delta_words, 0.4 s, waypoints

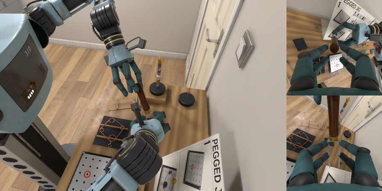R 27 475 303, 15 61 78, 92 -37 11, 24, tips 18 -21 130, 19 20 130, -19 20 130, -19 -20 130. L -31 406 380, 36 70 -61, -27 -55 -79, 28, tips 19 22 131, 19 -22 131, -19 -22 131, -19 22 131. Base. Camera 699, 0 76 65, 100 -1 0

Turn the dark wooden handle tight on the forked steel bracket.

R right 0 tipaway 0 close 15t500526488i500459472m500459472r500541475 L right 4 up 14 near 13 tipnear 22 ccw 43 tipleft 37 open 1t500500500i500500500m500500500r500500500 B500500500
